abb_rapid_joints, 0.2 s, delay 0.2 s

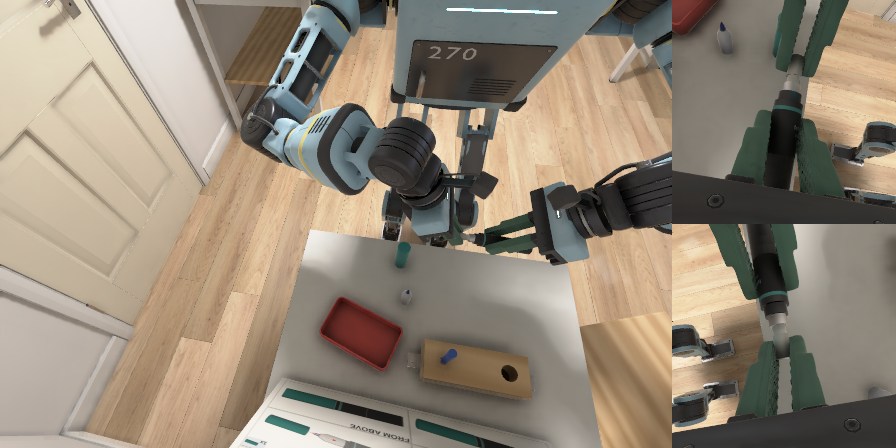R joints 83 26 -54 107 -103 86 -22, 476 -22 114, 1 53 -85, 100 -1 1, 11. L joints 81 36 -55 109 -94 71 -30, 476 43 111, 0 -69 -73, -100 0 0, 22. Torso joints 399. Base. Camera 788 -142 614, -51 -15 -85, -18 98 -6
T_ROB_R: MoveAbsJ [83.2,26.4,-53.7,107.4,-103.4,85.6,-22.2], vmax, fine, tool0;
T_ROB_R: g_MoveTo 10.9;
T_ROB_L: MoveAbsJ [81.1,35.9,-55.3,109.0,-93.6,70.6,-30.2], vmax, fine, tool0;
T_ROB_L: g_MoveTo 21.7;
Set_torso [398.8];
Set_base [0.0,0.0,0.0];

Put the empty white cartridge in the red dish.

T_ROB_R: MoveAbsJ [81.0,36.3,-49.1,110.8,-97.5,86.3,-27.9], vmax, fine, tool0;
T_ROB_R: g_MoveTo 0.2;
T_ROB_L: g_MoveTo 0.0;
